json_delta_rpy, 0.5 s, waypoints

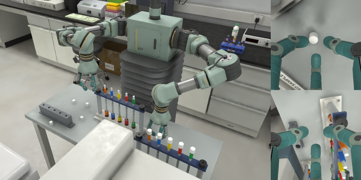R 517 -82 225, 1 0 -100, -77 63 -1, 29, tips 0 -22 147, 19 11 146, -19 11 146. L 457 266 45, 0 0 -100, -100 0 0, 29, tips 0 22 147, 19 -11 147, -19 -11 147. Base. Camera 1182 557 831, -71 -42 -57, -51 86 1

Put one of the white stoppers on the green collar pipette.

{"right": {"position": {"x": 19.9, "y": -70.3, "z": -171.7}, "rotation": {"roll": 0.0, "pitch": 0.4, "yaw": -30.6}, "thumb": {"thumb_x": 0.0, "thumb_y": 0.4, "thumb_z": -0.5}, "index": {"index_x": -0.5, "index_y": -0.3, "index_z": 0.0}, "middle": {"middle_x": 0.0, "middle_y": 0.1, "middle_z": 0.0}}, "left": {"position": {"x": 2.5, "y": -4.5, "z": -4.2}, "rotation": {"roll": -0.2, "pitch": -0.1, "yaw": -0.2}, "thumb": {"thumb_x": 0.0, "thumb_y": 0.5, "thumb_z": 0.1}, "index": {"index_x": 0.4, "index_y": -0.1, "index_z": 0.0}, "middle": {"middle_x": -0.3, "middle_y": -0.1, "middle_z": 0.1}}, "base": {"forward": -0.1, "left": 0.0, "turn_left": 0.0}}
